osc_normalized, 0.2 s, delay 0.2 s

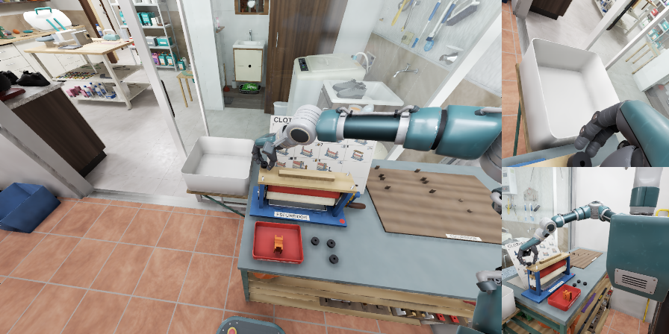R 559 25 203, 0 0 -100, 65 76 1, 28, tips 15 25 124, 24 68 125, 6 68 125, -10 40 66, -22 39 59. Base. Camera 134 9 624, 69 10 -72, 14 -99 0

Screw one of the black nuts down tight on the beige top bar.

[0.005, -0.007, -0.007, -0.011, 0.000, 0.467, 0.41, 0.000, 0.000, 0.000, 0.000, 0.000, 0.000, 0.000, 0.000, 0.000, 0.000, 0.000, 0.000, 0.000, 0.000, 0.000, 0.000, 0.000, 0.000]
